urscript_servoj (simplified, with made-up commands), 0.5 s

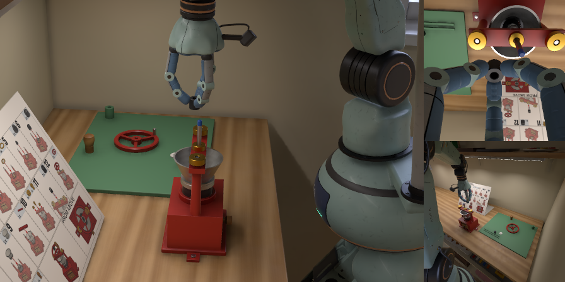R joints -34 3 101 -6 69 -25, 352 221 270, 0 -1 -100, 49 87 -1, 14, tips 0 -15 146, 13 8 146, -13 7 146. Torso joints 269. Base. Camera 312 1267 692, 0 -90 -44, -100 -3 4
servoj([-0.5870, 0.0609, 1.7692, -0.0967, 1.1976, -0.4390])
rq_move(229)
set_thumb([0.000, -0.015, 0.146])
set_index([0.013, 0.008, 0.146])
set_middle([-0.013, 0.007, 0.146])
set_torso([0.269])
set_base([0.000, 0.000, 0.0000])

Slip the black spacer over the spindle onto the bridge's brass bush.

servoj([-0.6617, 0.0802, 1.7087, -0.0925, 1.2456, -0.3549])
rq_move(255)
set_thumb([0.000, -0.006, 0.141])
set_index([0.000, 0.000, 0.139])
set_middle([0.001, 0.000, 0.139])
